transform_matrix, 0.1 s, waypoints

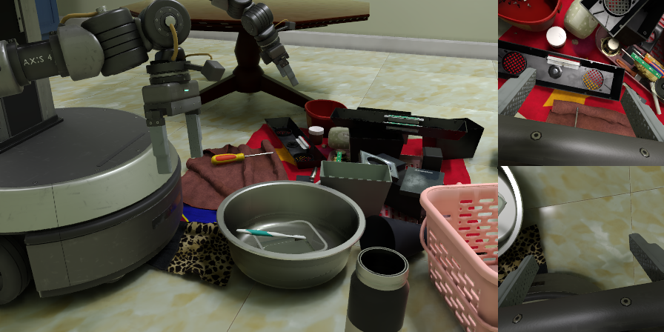R 403 -177 338, 17 -19 -97, -1 -98 20, 110. L 404 634 267, 44 24 -87, 49 -87 0, 103. Camera 712 -818 656, -26 86 -43, 96 29 0
right matrix: 0.985 -0.013 0.170 0.403 0.020 -0.981 -0.195 -0.177 0.169 0.195 -0.966 0.338; gripper: 0.110
left matrix: 0.756 0.490 0.435 0.404 0.424 -0.872 0.245 0.634 0.499 0.000 -0.866 0.267; gripper: 0.103

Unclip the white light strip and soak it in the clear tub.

right matrix: 0.985 -0.013 0.169 0.403 0.020 -0.981 -0.195 -0.177 0.169 0.195 -0.966 0.325
left matrix: 0.761 0.485 0.430 0.404 0.421 -0.874 0.242 0.634 0.494 -0.003 -0.870 0.254
